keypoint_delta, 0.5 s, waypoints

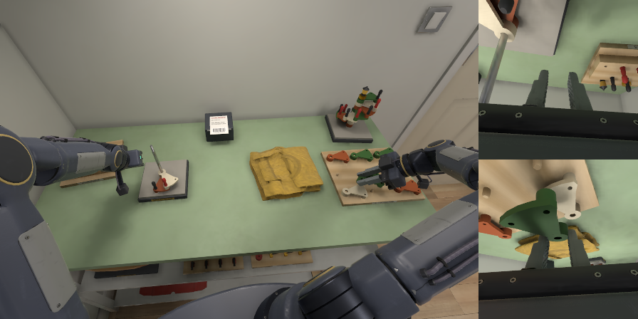R 417 643 466, -61 76 21, -33 0 -95, 25. L -362 603 502, -13 81 58, -98 0 -22, 26. Base. Head -15 49. Camera 728, 0 76 65, 100 0 0

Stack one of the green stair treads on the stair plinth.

R265439525577545471577545488 L334514597499501499499501500 B500500500
